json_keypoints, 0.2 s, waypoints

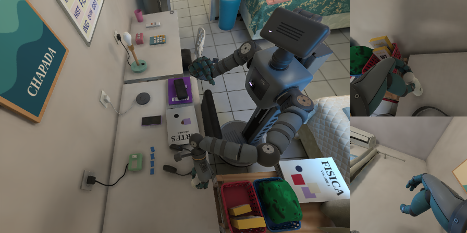R 380 23 1273, -3 99 15, 19 -14 97, 49, tips 15 15 124, 23 79 125, 6 78 125, -10 40 66, -21 39 60. L 545 303 918, 32 11 -94, 26 -97 -2, 23, tips 15 -28 124, 23 -67 125, 6 -64 125, -10 -43 56, -22 -42 51. Camera 578 407 1739, -4 -50 -87, -95 29 -12
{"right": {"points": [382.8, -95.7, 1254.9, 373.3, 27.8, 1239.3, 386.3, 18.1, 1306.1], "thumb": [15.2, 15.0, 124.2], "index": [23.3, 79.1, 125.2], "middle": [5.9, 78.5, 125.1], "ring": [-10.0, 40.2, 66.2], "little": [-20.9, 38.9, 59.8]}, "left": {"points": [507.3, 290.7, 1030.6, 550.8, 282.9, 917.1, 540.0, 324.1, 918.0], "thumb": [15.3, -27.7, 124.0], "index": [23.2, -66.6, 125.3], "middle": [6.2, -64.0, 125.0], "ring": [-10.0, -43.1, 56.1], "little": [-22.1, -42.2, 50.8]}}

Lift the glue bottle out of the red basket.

{"right": {"points": [382.4, -94.8, 1253.6, 373.0, 28.8, 1239.0, 386.5, 18.5, 1306.0], "thumb": [15.3, 14.7, 124.2], "index": [23.3, 79.3, 125.2], "middle": [5.9, 78.6, 125.1], "ring": [-10.1, 40.2, 66.8], "little": [-20.6, 38.9, 59.3]}, "left": {"points": [510.4, 288.7, 1017.4, 548.8, 289.8, 902.8, 542.0, 317.1, 904.3], "thumb": [16.6, -42.8, 119.8], "index": [22.0, -56.8, 122.4], "middle": [5.5, -57.4, 122.4], "ring": [-10.2, -42.6, 55.8], "little": [-21.4, -41.3, 50.8]}}
